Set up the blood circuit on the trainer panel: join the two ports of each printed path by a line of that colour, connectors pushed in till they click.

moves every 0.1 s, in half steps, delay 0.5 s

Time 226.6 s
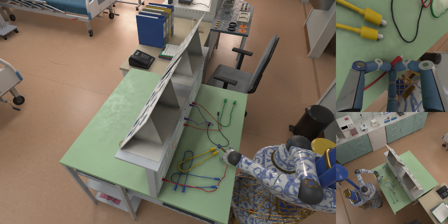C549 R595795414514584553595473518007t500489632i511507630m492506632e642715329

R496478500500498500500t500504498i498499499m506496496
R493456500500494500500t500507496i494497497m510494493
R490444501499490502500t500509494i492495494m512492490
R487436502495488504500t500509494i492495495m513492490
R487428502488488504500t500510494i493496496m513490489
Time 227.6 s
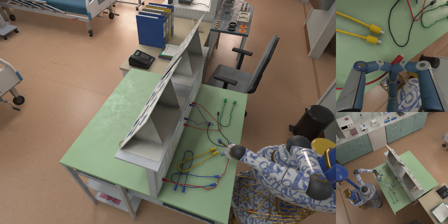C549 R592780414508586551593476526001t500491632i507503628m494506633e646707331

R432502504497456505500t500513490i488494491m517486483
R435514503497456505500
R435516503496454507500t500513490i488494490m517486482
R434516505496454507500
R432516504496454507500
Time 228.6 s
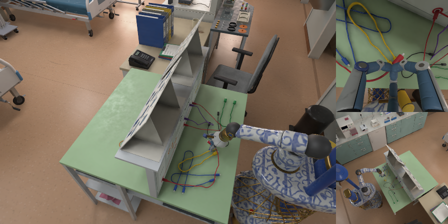C549 R563767415476594524554493584000t500492632i507503629m495507634e643678359

R439536512497472536500e473498565
R444544515497480540500e468504565
R452548518497488536500e460516551
R458548519499494529500e451534520
R464544518498496520500e447546491
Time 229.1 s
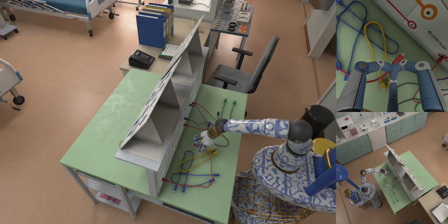C549 R544772416462592507515499599000t500492632i507503629m495507634e631676375

R467536515498496511500e452548483
R481520508e472530488
R495508501t500512492i489495492m515487485
Rt500510493i492496494m513488488
hold
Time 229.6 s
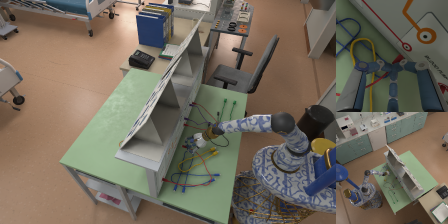C549 R529783420435576498500503600000t500492632i507503629m495507634e621680388

hold
R497500501499500497500
R493500500499502495500e494506494
R492500502497504493500e493510489
R491498499497504493500
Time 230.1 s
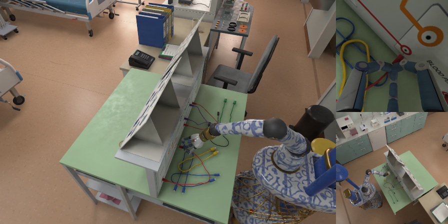C549 R525786421433574496499504600000t500493633i507503630m495508634e615686386

R491500499498504492500e493512489
R492500502498504492500e490516485
R493500500
R495500501e493512489
R493498503e492514486
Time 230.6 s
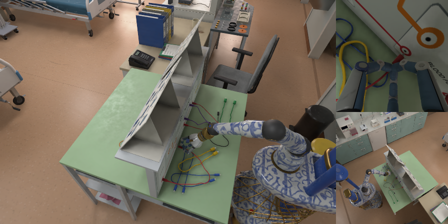C549 R524787421436577496501506600000t500493633i507503630m495507634e614687385

R492498502e492514486
R493500503502502508500t500511492i491496493m514488486e495514481
R495500501505504515500t500512491i489495491m515487484e497516470
R493500503507506516500t500513490i488494490m517486483e498520464
R492500505506506517500t500514490i487493490m518485482
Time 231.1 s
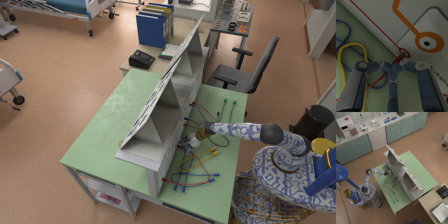C549 R522787422440580497503507600000t500493633i507503630m495507634e612691382

R500500500499500497500
Ri487493489
Rt500514489m518485481
Ri486493488
hold
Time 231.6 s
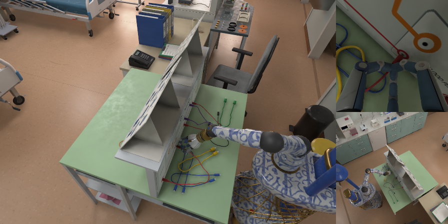C549 R521787421432574501506504600000t500493633i507503630m495507634e611695375

hold
R499498502501500503500t500513491i489494491m516486484
R500498500502502508500t500511492i491496493m513488486e500510481
R500496500504504516500t500512491i489495491m515487484e500522461
R500494500508506521500t500511492i490495493m514487486
R501492503509506520500i491496493
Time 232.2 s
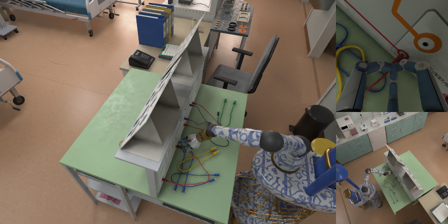C549 R521787422434576500505505600000t500493633i507503630m495507634e611694375

R495494504504504512500t500512491i489495491m515487484
R491500504t500514490i488494490m517486483
R488500504t500515489i486493488m519485481
R485500505
R481500508
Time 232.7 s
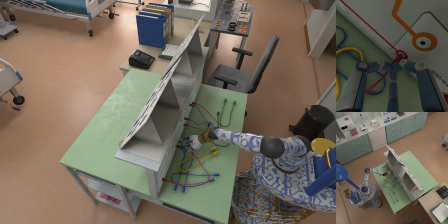C549 R521786422427568504508502600000t500493633i507503630m495507635e611698369

R479500508
R477502507
R476502509
R472504511
R471504510
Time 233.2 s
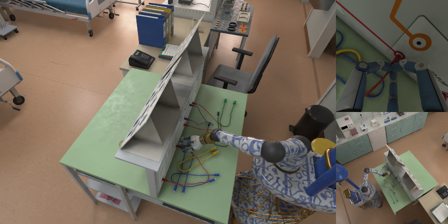C549 R521785422424564507509500600000t500493633i507503630m495507635e611700366

R469504509
R466504510
R498504499500500500500
hold
hold
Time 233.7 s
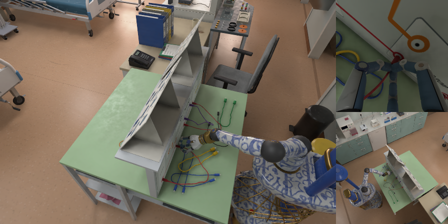C549 R520785423424564507509500600000t500492633i506503630m493507635e611700367

hold
hold
hold
R498500499t500514489i488493489m519486481
R504500498t500506493i495497494m510491488
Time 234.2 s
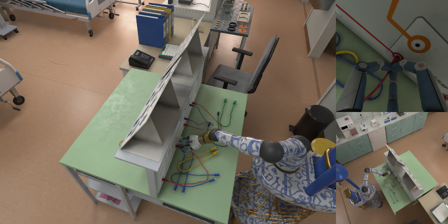C549 R519785423424564507510500600000t500492634i506503631m494507635e611700366

R507500497t500495498i505503500m497498496
R509498496t500489499i510506502m490502498
R515496495500498500500t500488501m488503499
R517496494500494500500t500491500m490504500
R521492496500490500500t500497500m496502500
R528486496502484497500
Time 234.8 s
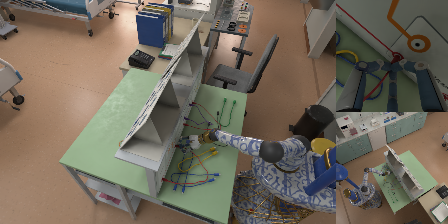C549 R520785423424564507510500600001t500491632i507503630m494507634e611700366

R536478494501474487500t500501500
R537476492504466474500
R531478495504464465500
R521482496508466460500
R514486499511466458500
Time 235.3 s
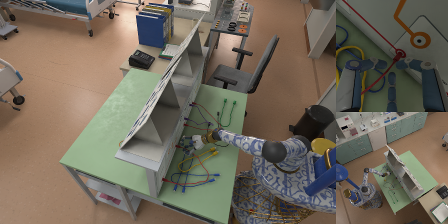C549 R524784421423564503504500600023t500480632i516509632m483510632e612699365

R513486498513466459500
R515484498512462468500
R518482497511456478500
R520484498507450488500
R521486496505448496500
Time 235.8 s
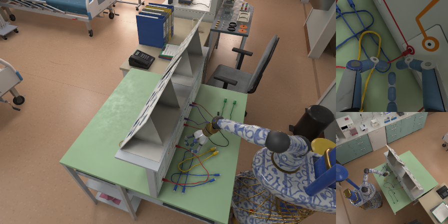C549 R533778419450585486469497595022t500481632i516509633m483510632e614691373

R521488496502448501500
R519490495500446500500
R517494499500446500500
R515496498501448503500
R516498496501448503500
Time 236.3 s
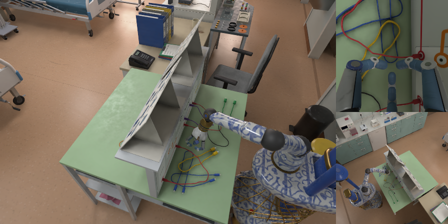C549 R539775418472594480435497576022t500481632i516509633m483510632e612693376

R519500495500448500500
R521500496500446500500
R526500495502446501500
R528498491501448503500e498502499
R529500490499448502500e497506493
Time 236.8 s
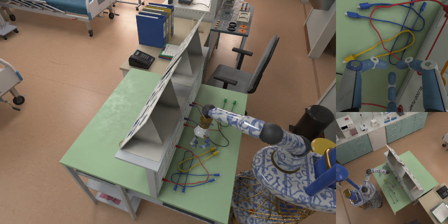C549 R544773417483594470406495535022t500481632i516509633m483510632e611691383

R528500491500448500500
R525500494500450500500
R516500496500470500500
R505500499500490500500
hold
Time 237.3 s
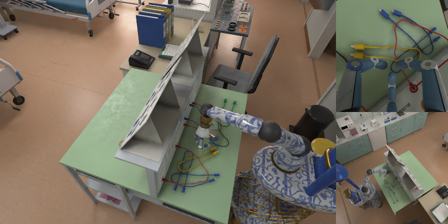C549 R551773415499594465402493484022t500481632i516509633m483510632e611691385

hold
R509500496500478500500
R520500493499456502500e500504493
R520498493499448502500e498508485
R519498495499446502500e497506486
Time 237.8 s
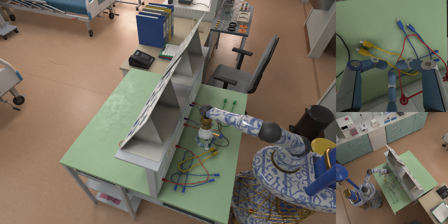C549 R556773414508594467410492456022t500481632i516509633m483510632e611691385

R516500496499446502500e500502493
R515500495499448502500e502498497
R515500495500448500500
R514500497500448500500
R511500497499448502500e501506482
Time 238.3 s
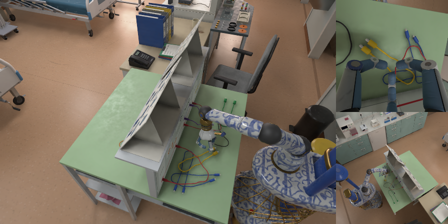C549 R560773413517594470429491430022t500481632i516509633m483510632e610692383

R511498497497448501500e502508478
R508498498498448499500
R504500500500446500500
R502502501499446502500
R499502502497448501500
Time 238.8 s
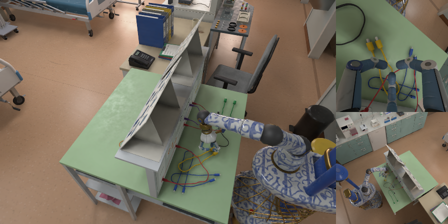C549 R564773412529594481472489404022t500481632i516509633m483510632e611691381

R498506503498448499500
R495512504498448499500
R499520502498448499500
R505526503500448500500
R508532502500448496500
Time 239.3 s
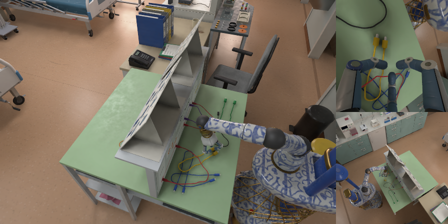C549 R566773412534594496523487404022t500481632i516509633m483510632e612691377

R508536502503450488500
R506538501508456479500
R507536500514460473500
R505532499516464473500
R505526499517470475500
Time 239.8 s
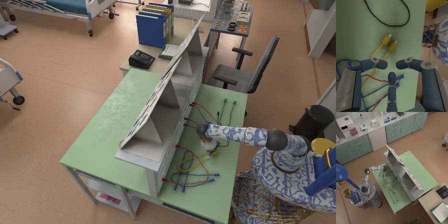C549 R566778414533594511567485427022t500481632i516509633m483510632e614691375

R504522500514474480500
R504520500511476486500e497520482
R504518500508480491500e503506490
R504516500505482496500e505498496
R504514500501484498500e505492499
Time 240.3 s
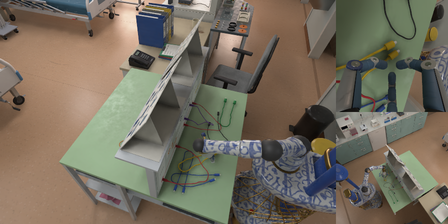C549 R568788415544582536586473456022t500481632i516509633m483510632e610700368

R504510500500486500500e504490500
R503506499500492500500e503492502
hold
hold
hold
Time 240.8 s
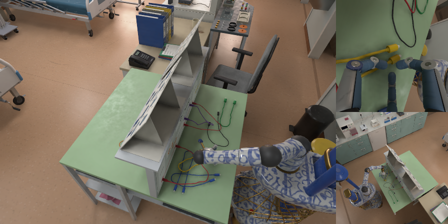C549 R569793415543574551590467472022t500481632i516509633m483510632e609705364

R501500503
R503504507
R505506508
R506506506
R506506506
R505506508
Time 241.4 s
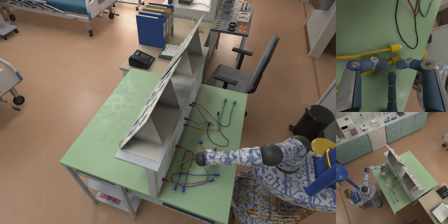C549 R570794415541574553591467476022t500481632i516509633m483510632e610703364

R503506507
R502506504
R502506501
R502506501
R500506500
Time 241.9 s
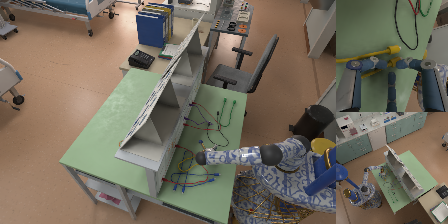C549 R571795417541574553591467476022t500481632i516509633m483510632e610704364

R500506500
R500506500
R500504500
R500500500
hold
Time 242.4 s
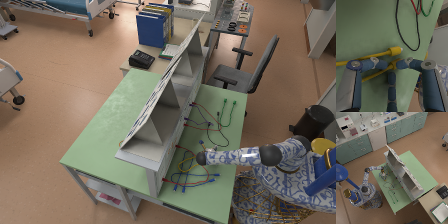C549 R571797418541574553591467476022t500481632i516509633m483510632e609704364

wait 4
Ri499500500
R503502499t500505500i496498500m504498500
R503504499
R500504500i498499500m504498500
R500506500t500504500i499500500m504497500
Rt500504500m504497501
R502506501t500504500i499499500
Rt500499500i499499500m504497500
